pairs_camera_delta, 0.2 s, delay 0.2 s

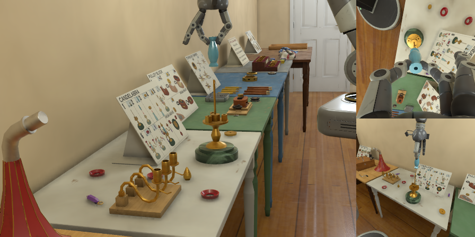R 128 -295 1665, 2 97 23, -100 0 6, 15, tips 0 -20 175, 30 99 175, 0 18 178, -30 99 175. Base. Camera 1374, -5 -97 -24

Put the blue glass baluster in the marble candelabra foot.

position x=+1 y=+27 z=+6 grip=-14 thumb thumb_x=+0 thumb_y=+14 thumb_z=-5 index index_x=+0 index_y=+0 index_z=+0 middle middle_x=+0 middle_y=-21 middle_z=-10 ring ring_x=+0 ring_y=+0 ring_z=+0
